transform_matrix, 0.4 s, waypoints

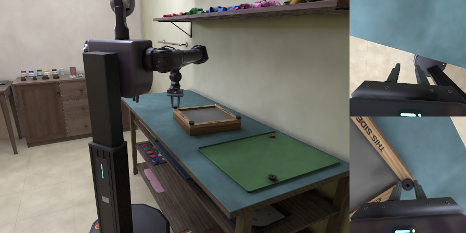R 516 -52 95, 0 0 -100, -28 96 0, 32. L 434 233 118, 0 0 -100, -44 -90 0, 40. Base. Camera -944 -839 608, 83 45 -34, 48 -88 0
right matrix: -0.960 -0.281 -0.003 0.516 -0.281 0.960 0.000 -0.052 0.003 0.001 -1.000 0.095; gripper: 0.032
left matrix: 0.900 -0.436 -0.003 0.434 -0.436 -0.900 0.002 0.233 -0.003 -0.001 -1.000 0.118; gripper: 0.040
base: 0.000 0.000 0.000

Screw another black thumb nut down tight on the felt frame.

right matrix: -0.834 0.552 -0.004 0.517 0.552 0.834 0.001 -0.052 0.004 -0.002 -1.000 0.095; gripper: 0.028
left matrix: 0.900 -0.436 -0.003 0.434 -0.436 -0.900 0.002 0.233 -0.004 -0.001 -1.000 0.118
